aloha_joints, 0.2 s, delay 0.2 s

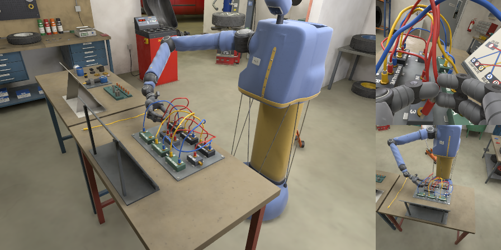R joints 78 61 -98 103 -8 30 143, 801 -143 122, 21 94 -28, 96 -15 23, 0, tips 0 -10 158, 15 7 160, -15 6 159. Torso joints 697. Base. Camera 1446 939 830, -52 -68 -51, -80 60 1
[1.357, 1.057, -1.719, 1.803, -0.144, 0.523, 2.500, 0.00, 0.000, -0.010, 0.158, 0.015, 0.007, 0.160, -0.015, 0.006, 0.159, 0.697, 0.000, 0.000, 0.000]

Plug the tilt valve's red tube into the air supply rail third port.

[1.335, 1.019, -1.705, 1.799, -0.135, 0.486, 2.501, 0.00, 0.000, 0.008, 0.145, 0.015, -0.009, 0.150, -0.015, -0.006, 0.150, 0.697, 0.000, 0.000, 0.000]
